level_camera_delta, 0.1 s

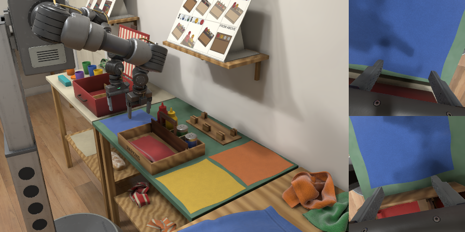R -195 740 1556, -11 98 17, 84 0 54, 90. L -315 769 1711, 3 100 -6, -84 -1 -54, 87. Base. Camera 842, -1 44 90, 100 3 0

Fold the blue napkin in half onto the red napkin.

R498513515500500499500 L507495519499500500503 B500500500
